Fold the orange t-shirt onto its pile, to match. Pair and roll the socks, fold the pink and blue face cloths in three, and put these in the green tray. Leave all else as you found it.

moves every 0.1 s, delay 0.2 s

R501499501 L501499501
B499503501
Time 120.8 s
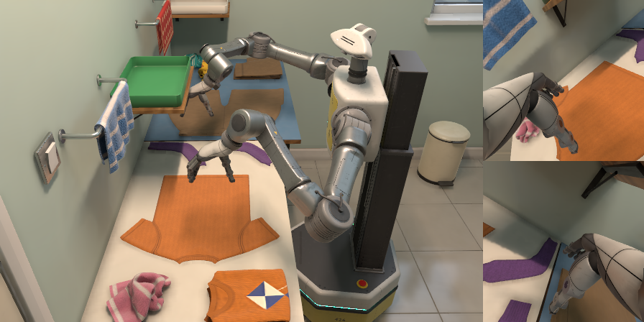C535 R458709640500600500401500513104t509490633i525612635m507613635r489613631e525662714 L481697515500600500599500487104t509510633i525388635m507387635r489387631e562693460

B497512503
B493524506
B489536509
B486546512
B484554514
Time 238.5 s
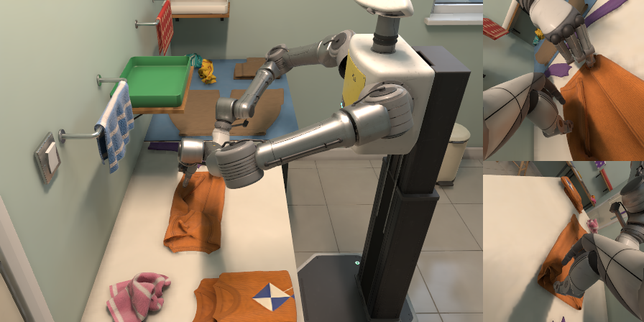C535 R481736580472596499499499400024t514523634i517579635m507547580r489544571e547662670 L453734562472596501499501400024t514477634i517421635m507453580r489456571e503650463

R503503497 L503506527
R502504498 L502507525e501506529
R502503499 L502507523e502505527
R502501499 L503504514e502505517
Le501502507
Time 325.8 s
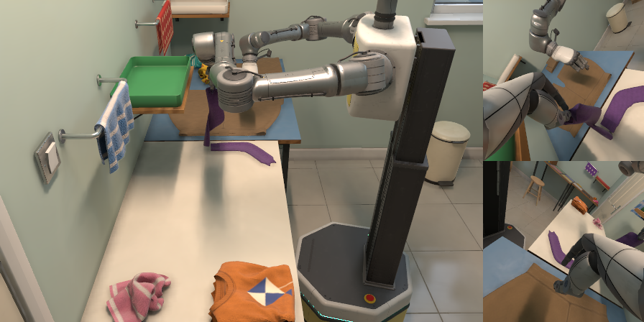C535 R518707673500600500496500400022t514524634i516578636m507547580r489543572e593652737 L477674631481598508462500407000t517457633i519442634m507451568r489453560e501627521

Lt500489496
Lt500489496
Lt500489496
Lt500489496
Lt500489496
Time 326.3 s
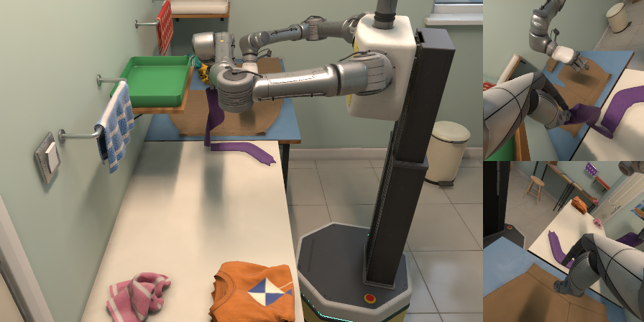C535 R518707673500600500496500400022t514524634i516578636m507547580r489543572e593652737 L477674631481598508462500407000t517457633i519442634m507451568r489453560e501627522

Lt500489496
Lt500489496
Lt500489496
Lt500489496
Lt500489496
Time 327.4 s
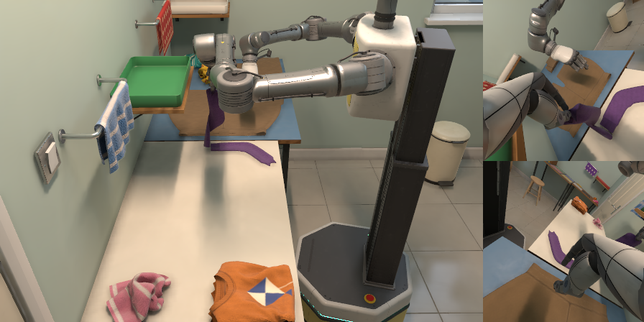C535 R518707673500600500496500400022t514524634i516578636m507547580r489543572e593652737 L477676631481598507463500407000t517457633i519442633m507451568r489453560e501628521

L513512499500495499500t500489496
L517513499500494499500t500489496
L518514499500493498500t500489496
L518514499500493497500t500489496
L517514498501493497500t500489496
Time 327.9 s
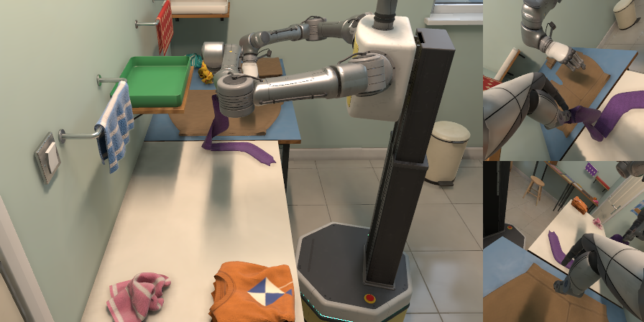C535 R518706673500600500496500400022t514524634i516578636m507547580r489543572e593652737 L484683632482598506471500404000t517457633i519442633m507451568r489453560e501631520

L517514497502492497500t500489496
L516514496502492497500t500489496
L516514496502492497500t500489496
L516514497502492496500t500489496
L517515497502492496500t500489496
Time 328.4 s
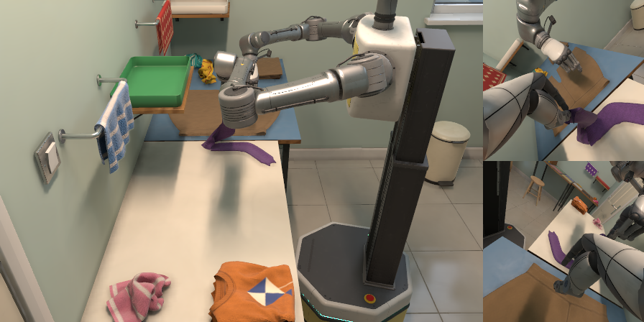C535 R518707673500600500496500400022t514524634i516578636m507547580r489543572e593652737 L492690631487599505485503401000t517457633i519442633m507451568r489453560e503638517

L516515495502491497500t500489496
L516516494502490497500t500489496
L516516494503490497500t500489496
L517516494503489497500t500489496
L517516494503489497500t500489496
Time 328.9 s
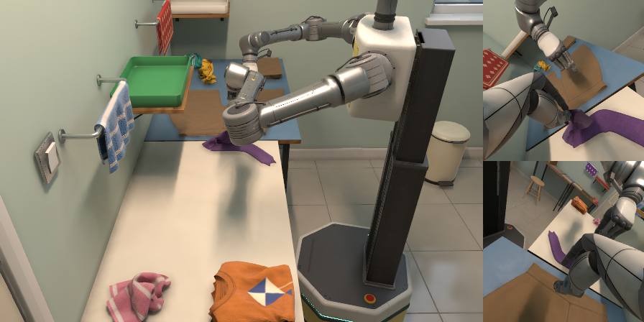C535 R518707673500600500496500400022t514524634i516578636m507547580r489543572e593652737 L500699629492599507502507400000t517457633i519442633m507451568r489453560e506649513

L514513495503491498500t500489496
L508507497501495499500t500489496
Lt500489496
Lt500489496
Lt500489496
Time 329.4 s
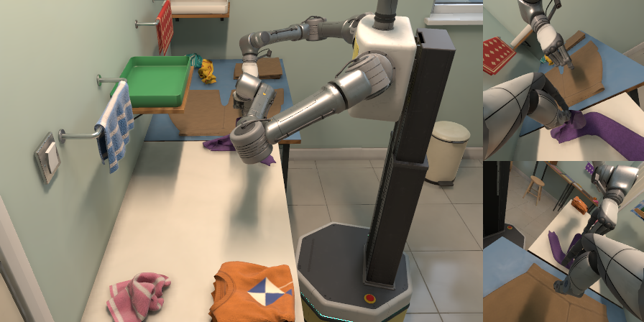C535 R518706672500600500496500400022t514524634i516578636m507547580r489543572e593652737 L507705627495599510517511402000t517457633i519442633m507451568r489453560e512663509

Lt500489496
Lt500489496
L501499498t500489496
Lt500489496
Lt500489496
L500500499t500489496
Lt500489496
Lt500489496
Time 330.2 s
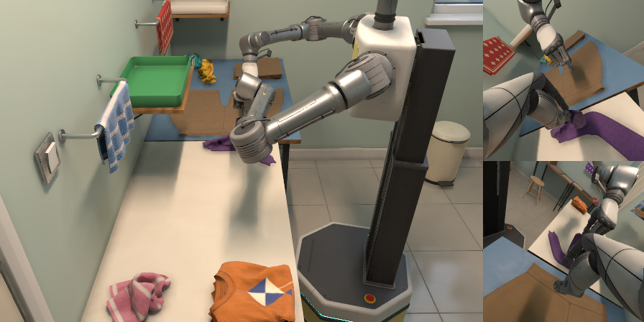C535 R518707673500600500496500400022t514524634i516578636m507547580r489543572e593652737 L507705627495599510517510402000t517457633i519442633m507451568r489453560e512662509

Lt500489496
Lt500489496
L502499500501498500500t500489496
L504498503501492500500t500489496
L505498505501488500500t500489496
L506499506502487499500t500489496
L506499505502487499500t500489496
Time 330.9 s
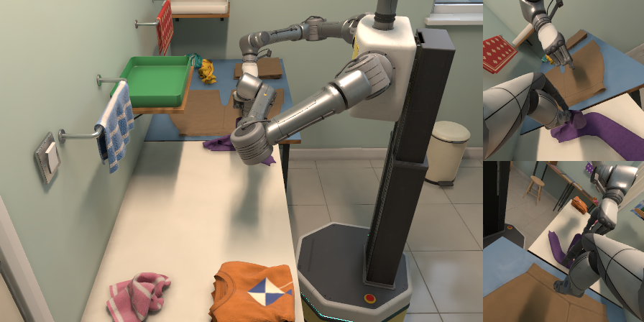C535 R518707673500600500496500400022t514524634i516578636m507547580r489543572e593652737 L507705628495599510521511403000t517457633i519442633m507451568r489453560e512665510

L506498505502487500500t500489496
L505498505502487500500t500489496
L506499506501487500500t500489496
L506499505501487500500t500489496
L506501503501488500500t500489496
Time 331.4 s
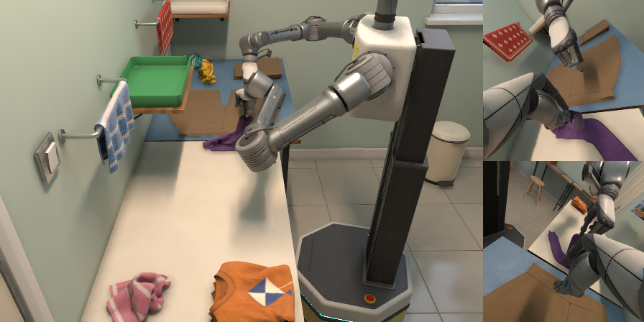C535 R518707673500600500496500400022t514524634i516578636m507547580r489543572e593652737 L509705631493599512544514411000t517457633i519442633m507451568r489453560e516675515

L506503501501488501500t500489496
L507504500501488501500t500489496
L507504500501488501500t500489496
L506503501501489501500t500489496
L506503501500489501500t500489496e507509514
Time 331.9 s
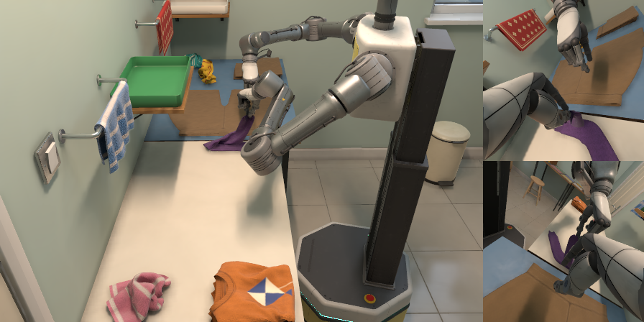C535 R518707673500600500496500400022t514524634i516578636m507547580r489543572e593652737 L512706633491599512563515424000t517457633i519442633m507451568r489453560e520683522

L506503500500488501500t500489496e507509514
L505502500501490501500t500489496
L503501500t500489496
Lt500489496
Lt500489496
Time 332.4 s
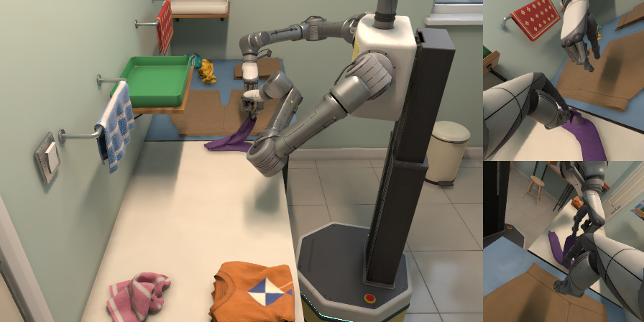C535 R518707673500600500496500400022t514524634i516578636m507547580r489543572e593652737 L514708634487599511577517438000t517457633i519442633m507451568r489453560e525690529

Lt500489496
R498499501 L502498501499499501500t500489496
R491498505 L503495507t500489496
R485498509 L504493513500498500500t500489496
R483499511 L503493514500498500500t500489496
R483499510500501500500 L504494513500498501500t500489496
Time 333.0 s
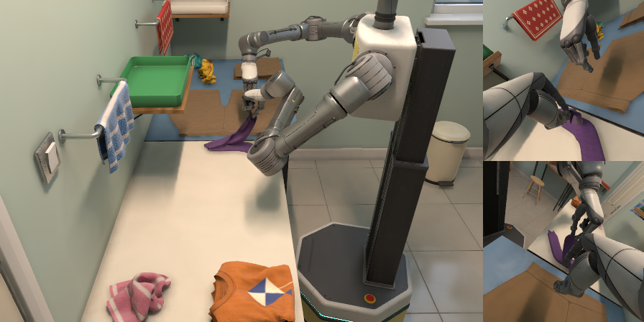C535 R516706674500600500496500400022t514524634i516578636m507547580r489543572e592652736 L515707635486598510578517440000t517457633i519442634m507451568r489453560e525690532

R483498509501502500500 L504498512500498501500t500489496
R483498510501502501500 L505501511t500489496
R483499511500502501500 L505503510500499500500t500489496
R483500509500503500500 L504505507t500489496e501500507
R483502507501503500500 L504510502501501501500t500489496e501501497
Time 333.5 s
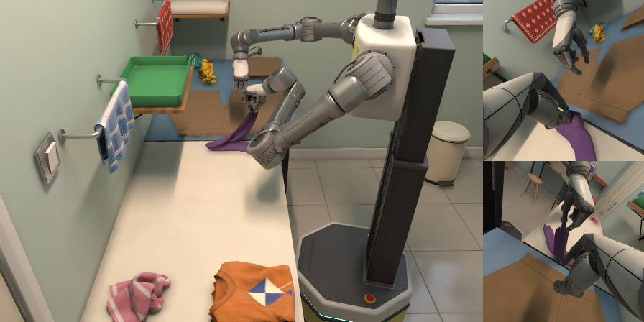C535 R507706680500600500494500400022t514524634i516578636m507547580r489543572e587652734 L517706642485598510580518442000t517457633i519442634m507451568r489453560e525690541

R483504505501502500500 L504513496502503502500t500489496
R484504504501502501500 L505515493502504502500t500489496
R486504503500502501500 L505514491502504502500t500489496
R489504501500502500500 L505512488502504502500t500489496
R492503500500502500500 L505510485502505502500t500489496
